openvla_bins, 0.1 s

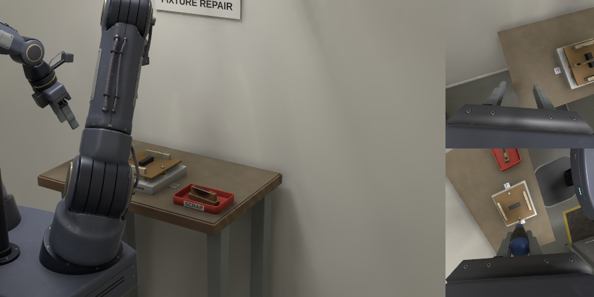R -237 -132 1843, 0 93 36, -75 24 -61, 29. L -409 -74 1962, 34 75 57, 60 29 -74, 58. Base. Camera 769, 0 -93 -37

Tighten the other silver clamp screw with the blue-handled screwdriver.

128 128 128 129 88 114 0 128 128 128 128 128 128 135 128 128 128
